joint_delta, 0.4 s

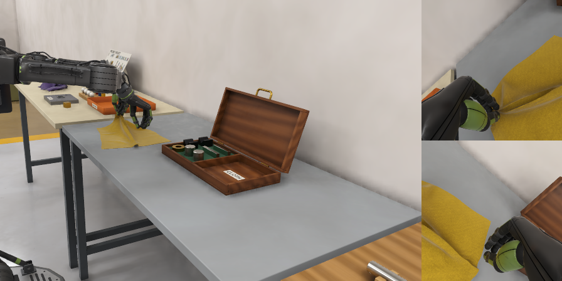R joints 85 25 -97 90 48 -70 77, 579 -68 87, 0 -1 -100, 100 -3 0, 2, tips 15 39 124, 21 55 125, 4 56 125, -12 56 121, -28 58 109. L joints 73 41 -80 93 48 -67 56, 588 177 87, -1 0 -100, -100 3 1, 0, tips 15 -38 125, 21 -53 126, 4 -53 125, -12 -47 122, -28 -49 109. Torso joints 453. Base. Camera -63 -1556 522, 53 79 -29, 84 -55 4

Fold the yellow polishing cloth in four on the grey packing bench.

R489491497495487502510541t500479500i500521500m500520500r500521500l500521500 Lt500498499i499503499m500500499r500500500l500500500 B500500500
